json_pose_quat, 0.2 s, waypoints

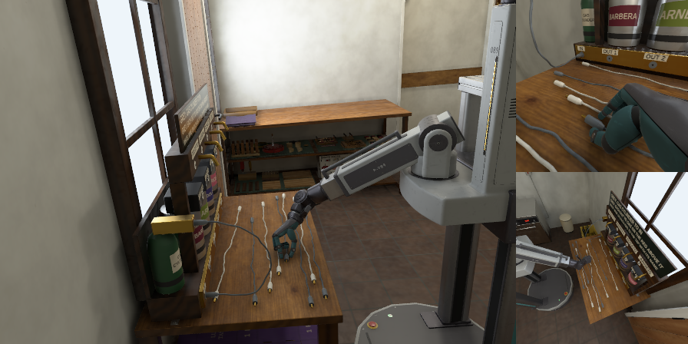R 572 6 13, -7 61 -79, 99 15 3, 6, tips 18 30 122, 15 66 123, 6 37 87, -8 31 78, -19 33 71. Base. Camera 620 1231 798, 2 -94 -34, -100 1 -8
{"arm": {"position": [0.572, 0.006, 0.013], "rotation": [0.236, -0.613, -0.720, -0.223], "gripper": 0.006, "thumb": [0.018, 0.030, 0.122], "index": [0.015, 0.066, 0.123], "middle": [0.006, 0.037, 0.087], "ring": [-0.008, 0.031, 0.078], "little": [-0.019, 0.033, 0.071]}, "base": [0.000, 0.000, 0.000]}

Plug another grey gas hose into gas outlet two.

{"arm": {"position": [0.572, 0.006, 0.009], "rotation": [0.236, -0.611, -0.722, -0.223], "gripper": 0.000, "thumb": [0.015, 0.035, 0.122], "index": [0.015, 0.061, 0.122], "middle": [0.007, 0.036, 0.087], "ring": [-0.008, 0.031, 0.077], "little": [-0.018, 0.032, 0.070]}, "base": [0.000, -0.001, 0.000]}
